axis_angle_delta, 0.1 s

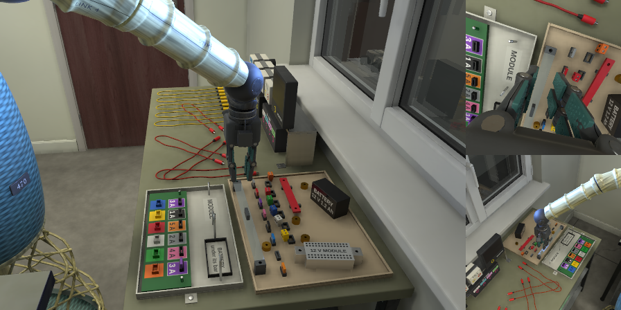R 683 171 105, -1 0 -100, 95 32 -1, 27. Base. Camera 804 -604 620, -15 84 -51, 98 18 0

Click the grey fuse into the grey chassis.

position: 1.6 4.7 -0.6; rotation: 0.71 -0.70 -0.01 0.7; gripper: 3.1
base: 0.0 0.0 0.0
